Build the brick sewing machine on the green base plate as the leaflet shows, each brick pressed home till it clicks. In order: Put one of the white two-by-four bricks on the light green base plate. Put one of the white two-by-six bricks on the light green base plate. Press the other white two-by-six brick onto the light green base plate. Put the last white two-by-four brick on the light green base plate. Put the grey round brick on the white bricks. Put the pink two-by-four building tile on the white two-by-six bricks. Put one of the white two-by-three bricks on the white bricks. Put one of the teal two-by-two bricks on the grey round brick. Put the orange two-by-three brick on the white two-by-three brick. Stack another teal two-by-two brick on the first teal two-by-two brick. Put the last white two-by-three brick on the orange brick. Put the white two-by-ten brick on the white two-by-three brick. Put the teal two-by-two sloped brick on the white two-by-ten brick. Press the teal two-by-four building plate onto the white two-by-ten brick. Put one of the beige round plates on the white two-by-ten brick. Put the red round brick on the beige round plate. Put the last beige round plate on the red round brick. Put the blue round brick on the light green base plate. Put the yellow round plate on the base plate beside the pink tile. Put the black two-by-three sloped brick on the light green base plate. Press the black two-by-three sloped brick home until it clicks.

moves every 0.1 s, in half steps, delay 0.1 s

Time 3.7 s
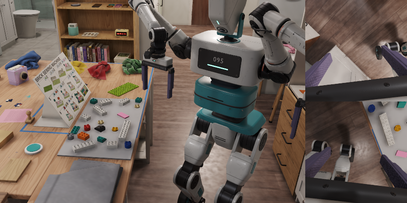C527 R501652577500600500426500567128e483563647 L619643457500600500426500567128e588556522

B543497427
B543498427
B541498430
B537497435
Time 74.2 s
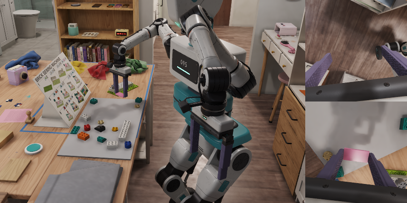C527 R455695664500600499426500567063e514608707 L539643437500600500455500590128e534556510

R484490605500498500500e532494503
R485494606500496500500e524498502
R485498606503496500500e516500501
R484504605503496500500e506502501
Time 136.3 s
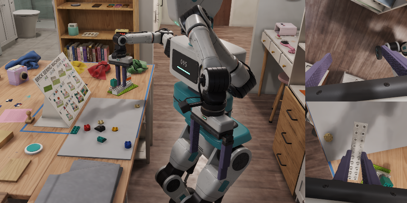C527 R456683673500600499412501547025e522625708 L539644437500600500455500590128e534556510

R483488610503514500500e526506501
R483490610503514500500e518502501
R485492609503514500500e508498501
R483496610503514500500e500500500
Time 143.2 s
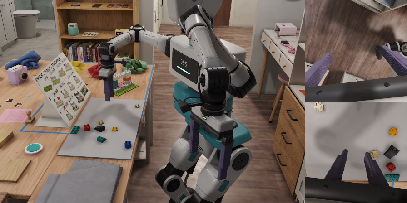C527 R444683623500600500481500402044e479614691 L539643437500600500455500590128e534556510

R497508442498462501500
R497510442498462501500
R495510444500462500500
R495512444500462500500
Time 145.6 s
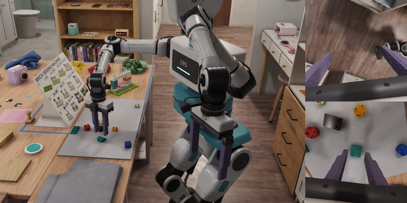C527 R440701567500600500585500447044e450616640 L539643437500600500455500590128e534556510

R500524500
R500528500
R500528500
R500520500
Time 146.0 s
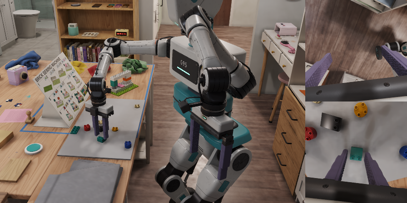C527 R440706567500600500585500447044e450619639 L539643437500600500455500590128e534556510

R500514500
hold
hold
R500498500498500501460
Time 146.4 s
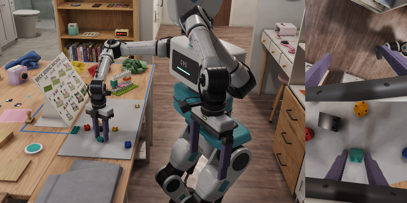C527 R440708567500600500585500447044e450620639 L539643437500600500455500590128e534556510

R500500500498500501460
R500500500500500500460
R500500500500500500463
hold
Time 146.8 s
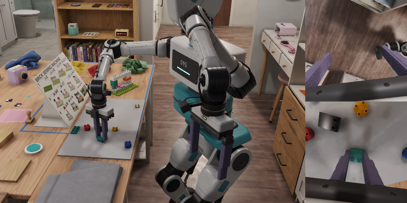C527 R440708567500600500585500447031e450620639 L539643437500600500455500590128e534556510

hold
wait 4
R500488507
R500474517
R500462540500508500500
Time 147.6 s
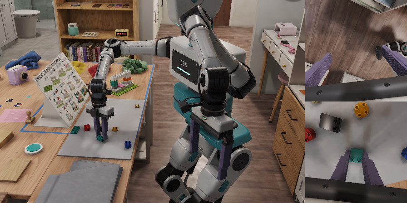C527 R440705569500600499585500447031e451619642 L539643437500600500455500590128e534556510

R500460560502518499500e509476558
R499468561502528499500e513474558
R501478554502536499500
R500482550502538499500
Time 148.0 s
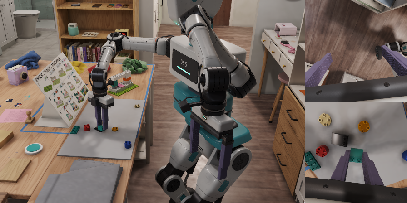C527 R440698581500600500572500431031e453614654 L539644437500600500455500590128e534556510

R500482550500538500500
R500484550500538500500
R500484550502538499500
R500486550502538499500
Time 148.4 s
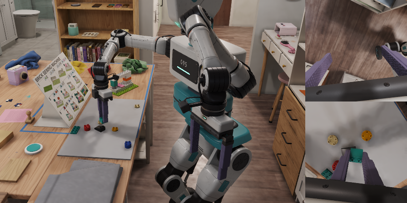C527 R440694592500600500549500413031e458613664 L539643437500600500455500590128e534556510

R499486551500538500500
R499486551500538500500
R500486550502538499500
R500488550502538499500
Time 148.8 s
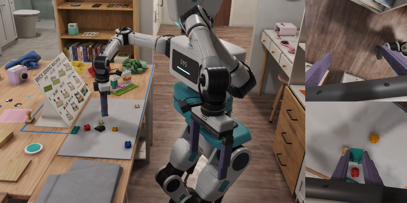C527 R440691603500600500522500403031e463613674 L539643437500600500455500590128e534556510

R500490553500536500500
R500490553500536500500
R499488551502538499500
R499488551502538499500
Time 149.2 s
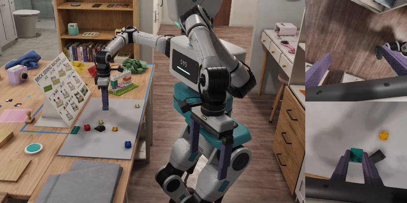C527 R440689613500600499498499400031e469614682 L539643437500600500455500590128e534556510

R500490553500538500500
R501490552500538500500
R501490552502538499500
R499490551502538499500
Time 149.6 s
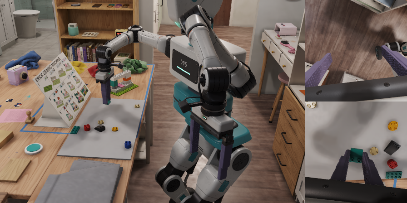C527 R440687625500600499469499405031e477614689 L539643437500600500455500590128e534556510

R499490551500538500500
R500492553500538500500
R501492552502536499500
R500492553502536499500
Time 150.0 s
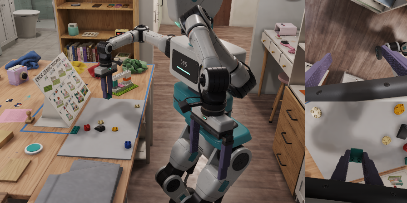C527 R441685636500600499443500418031e485615696 L539643437500600500455500590128e534556510

R499492551501538502500
R500492553501538502500
R501492552500538500500
R499492551500538500500
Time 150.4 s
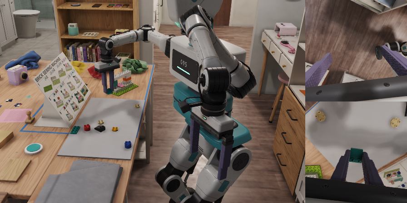C527 R441683649500600500420499441031e495617701 L539643437500600500455500590128e534556510

R499492551502538499500
R500494553502536499500e530510510
R500494553500536500500e530514510
R500494553500538500500
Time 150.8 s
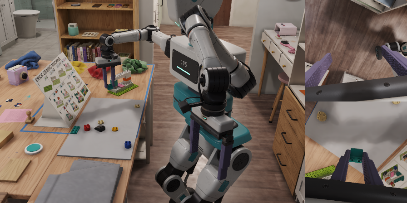C527 R441681661500600500406500466031e502619704 L539643437500600500455500590128e534556510

R500494553502538499500
R500494553502538499500
R500494553501538502500
R500496553501538502500
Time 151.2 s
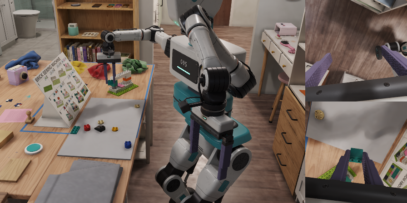C527 R441680671500600500400500491031e506620705 L539644437500600500455500590128e534556510

R500496553500538500500
R499496551500538500500
R500496553502538499500e518508504
R500498553502536499500e511512502
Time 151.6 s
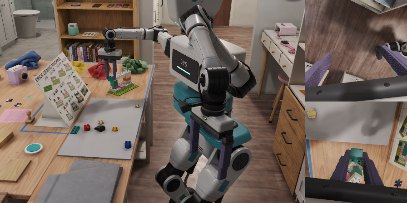C527 R441679684500600500403500523031e512621706 L539644437500600500455500590128e534556510

R500498553500536500500e511508502
R500500553500538500500
R500500553501538502500
R499504558503536500500
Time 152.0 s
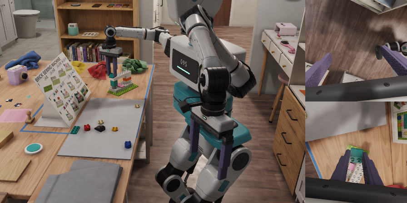C527 R441679694500600499412500547031e514622707 L539643437500600500455500590128e534556510

R500508563502530499500
R500514553500518500500
R499516536
R500510517
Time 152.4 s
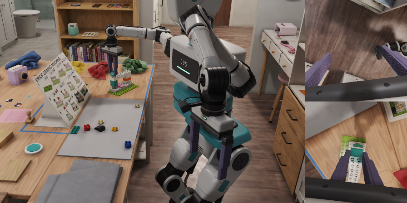C527 R441681706500600500422500562031e516622707 L539643437500600500455500590128e534556510

hold
hold
R499504498502502499500
R499510498
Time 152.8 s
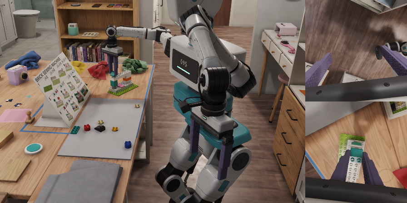C527 R441682707500600500422500562031e516622707 L539643437500600500455500590128e534556510

R499510498
R500508500
R502510499
R502516499
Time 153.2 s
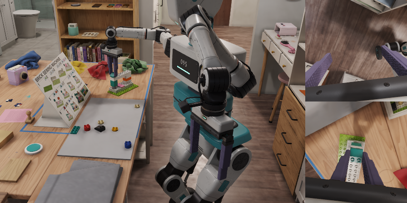C527 R441683707500600501422500563031e515621707 L539643437500600500455500590128e534556510

R502522499
R500528500
hold
hold
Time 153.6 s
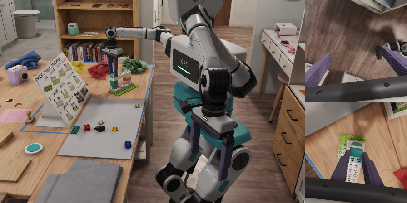C527 R441683707500600501422500563031e515621707 L539644437500600500455500590128e534556510

R503528500
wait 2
R500520500
R500512500
R500504500500500500500
R500498500
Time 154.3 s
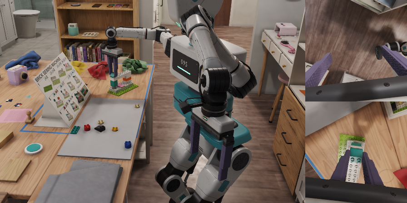C527 R441683707500600501422500563031e516621707 L539644437500600500455500590128e534556510

R500496500
R502498499499500498500
R502502499e494504499
R500508500e497504500
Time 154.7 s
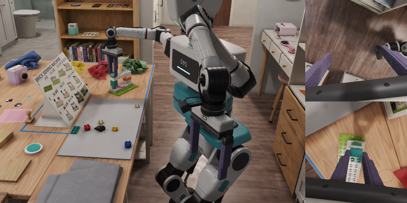C527 R441683707501600500422500563031e515622707 L539643437500600500455500590128e534556510

R500512500e500502500
R500514500e500500500
R500520500e500502500
R500524500e500502500
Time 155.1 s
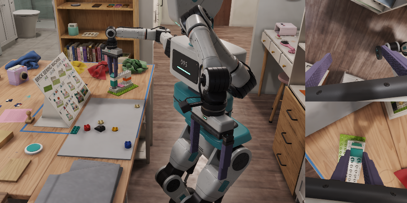C527 R441684707500600501422500563031e515622707 L539643437500600500455500590128e534556510

R500522500e500502500
hold
hold
hold
R500510500
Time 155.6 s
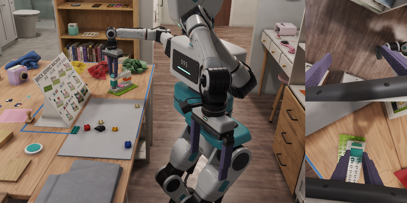C527 R441684707500600501422499563031e515622707 L539644437500600500455500590128e534556510

R500502500500500500510
R500500500500500500509
hold
R500498500
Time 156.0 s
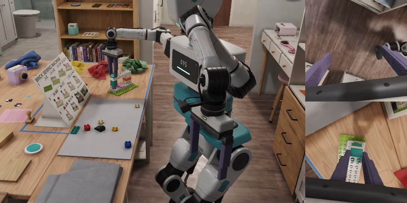C527 R441684707500600501422499563031e516622707 L539643437500600500455500590128e534556510

hold
R500500500
R500498500
R499486496
R497470490
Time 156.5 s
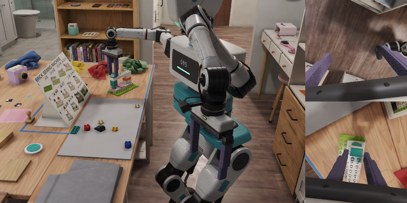C527 R441684707500600501422499563040e516622707 L539643437500600500455500590128e534556510

R490454467500496500500
R481446439500494500497
R474456417500490500500
R471474402500486500500
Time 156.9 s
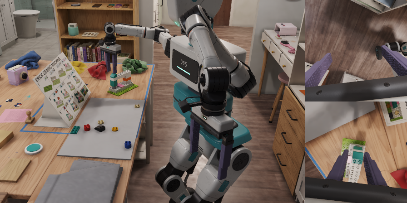C527 R438675699499600501421499561040e512621707 L539643437500600500455500590128e534556510

R469490396499486498500
R469498393499486498500
R469504393497486500500
R469510393498486501500
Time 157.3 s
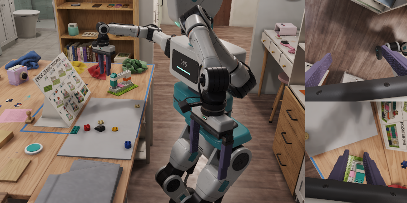C527 R432671677500600501415499552037e500618703 L539643437500600500455500590128e534556510

R470514395498484501500
R468516394498484501500
R469518396498486501500
R469520396499486498500e433484448
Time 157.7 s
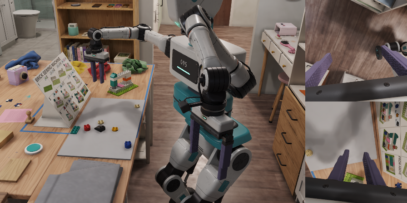C527 R424675651500600501409499541037e482614694 L539643437500600500455500590128e534556510

R469524396499486498500e434484442
R469526396498486501500e435488437
R470528397498484501500e439496433
R470530397498484501500e443498428
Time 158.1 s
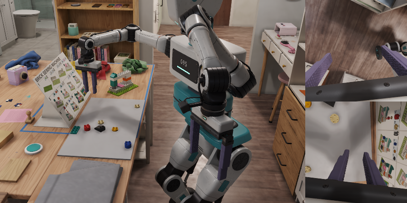C527 R418679631501600501405500532037e471612684 L539643437500600500455500590128e533556510

R470532400498486501500e448504424
R470534400498486501500e453506418 Le502506503
R470536400498484501500e458510414
R471538402500486503500e464516412
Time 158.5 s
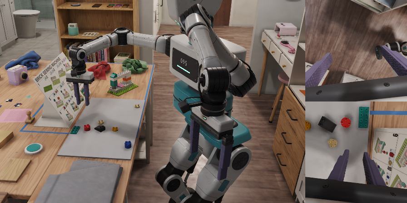C527 R410687606501600501402501520037e456613661 L539644437500600500455500590128e534556510

R473544408498488501500e471518412
R476546418498490501500
R482540443
R490530470500498503500
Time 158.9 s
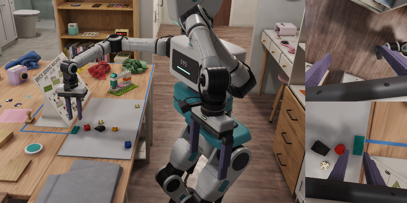C527 R405696589501600500401501512037e451616646 L539644437500600500455500590128e534556510

R494516489
hold
hold
hold
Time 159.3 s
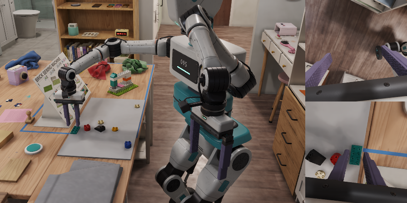C527 R404700585500600500401500511037e451619642 L539643437500600500455500590128e534556510

hold
R498504501
R500510500
R500518500
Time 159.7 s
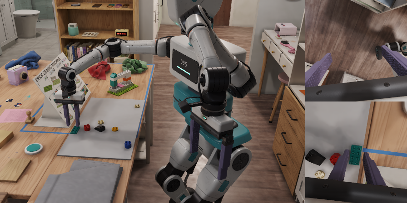C527 R404701585500600500401500511037e451619642 L539643437500600500455500590128e534556510

R498526501
R500530503
R501528502
R502520499
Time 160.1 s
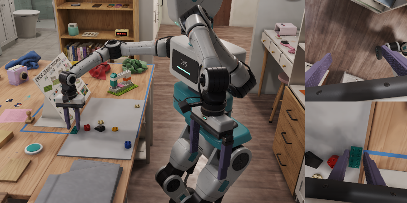C527 R404706585500600500401500511037e451621641 L539643437500600500455500590128e534556510

R502512499
R500506500
hold
hold
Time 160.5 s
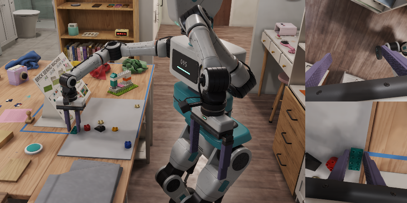C527 R404708585500600500401500511037e451623641 L539643437500600500455500590128e534556510

R500500500500500500464
hold
hold
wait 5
R501486504
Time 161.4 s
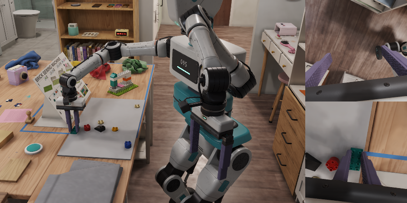C527 R404708585500600500401500511025e451623641 L539643437500600500455500590128e534556510

R504474515
R513460540
R521454564500504500500e515468576
R526454581499510498500e522470586
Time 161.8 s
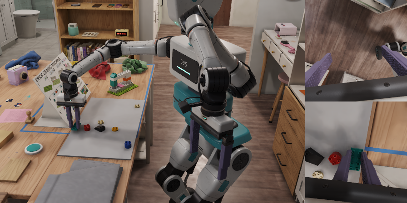C527 R405702591499600500401499511025e453618651 L539644437500600500455500590128e534556510

R530460590500512497500e530480590
R531464594500512497500e539484588
R531466597500514497500e544486585
R531468597502514499500
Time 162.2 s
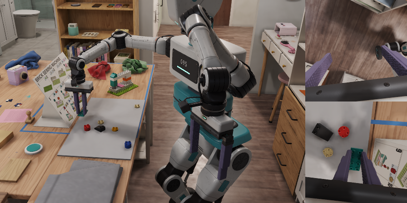C527 R412693610499600500402499520025e461614671 L539643437500600500455500590128e534556510

R532472596502514499500
R531474597500514497500
R531474597500514497500
R532476599502512499500
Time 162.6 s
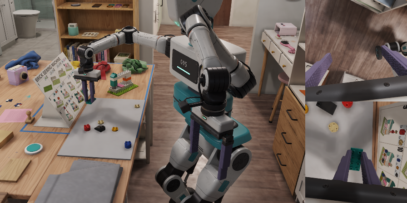C527 R419687632500600499405500531025e474614687 L539643437500600500455500590128e534556510

R532476599502512499500
R532478599500514500500
R532480599500514500500
R532482599502514499500
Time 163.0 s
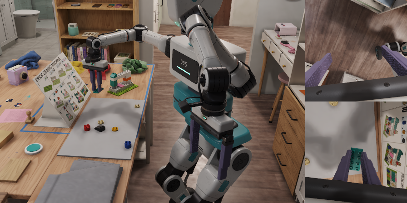C527 R425682650499600499408500539025e486615696 L539643437500600500455500590128e534556510

R531482597502514499500
R529482598502514499500
R530484600502512499500e561514521
R533486600502512499500e559518518
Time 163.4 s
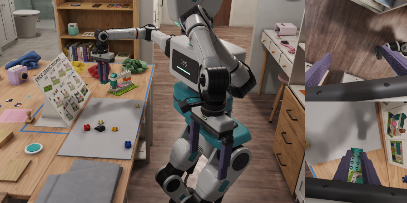C527 R433677675500600500413500549025e504618705 L539643437500600500455500590128e534556510

R532488599500514500500
R530490600500514500500
R533494600502514499500
R530498595502512499500
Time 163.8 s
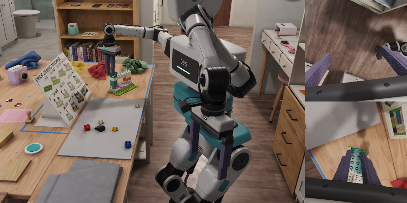C527 R440675697500600499418500558025e515621707 L539643437500600500455500590128e534556510

R527504585502508499500
R520512560e521510502
R511516534503502500500
R504510515
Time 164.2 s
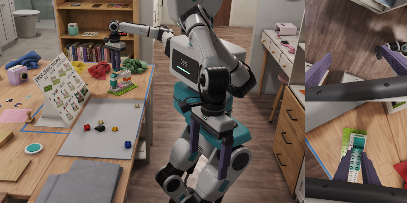C527 R446677712500600499422500562025e520622708 L539643437500600500455500590128e534556510

hold
hold
R499506498
R499512498500502500500
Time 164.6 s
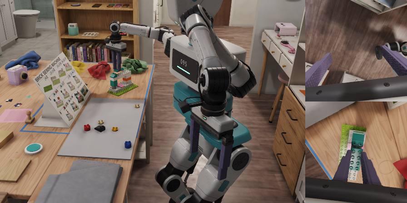C527 R446677713500600500422500562025e520622708 L539643437500600500455500590128e534556510

R500518500
R500520500
R499520498
R499518498
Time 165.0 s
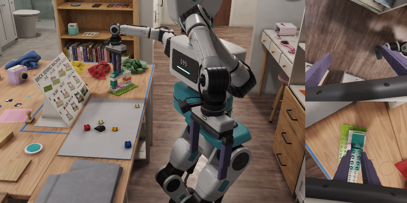C527 R446681713500600500422500563025e520622708 L539643437500600500455500590128e534556510

R499514498
R499510498
R500508500
R500510500
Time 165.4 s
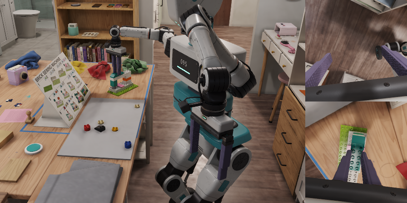C527 R446684713500600500422500563025e520622708 L539643437500600500455500590128e534555510

R500512500
hold
hold
R500504500
R500500500500500500500
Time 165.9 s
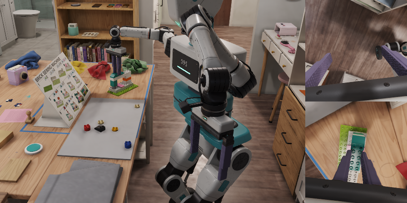C527 R446684713500600501422499563025e520622708 L539644437500600500455500590128e534556510

hold
R500498500500500500510
R500498500500500500508
hold
